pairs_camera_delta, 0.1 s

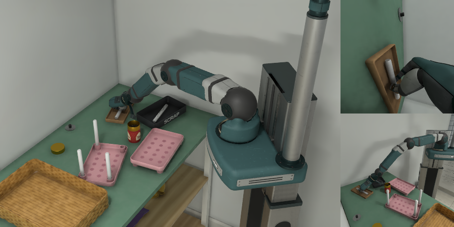R -237 -24 2288, 13 28 95, -98 -13 17, 2, tips 15 35 124, 15 60 126, 7 44 69. Base. Camera 1289, 0 -83 -56

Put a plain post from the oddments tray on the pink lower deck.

position x=+1 y=+0 z=+0 rotation rx=-0.2 ry=+0.0 rz=-0.1 grip=-2 thumb thumb_x=+2 thumb_y=+17 thumb_z=-6 index index_x=+3 index_y=-18 index_z=-7 middle middle_x=+0 middle_y=+0 middle_z=-3 | base forward=+0 left=+0 turn_left=+0.0
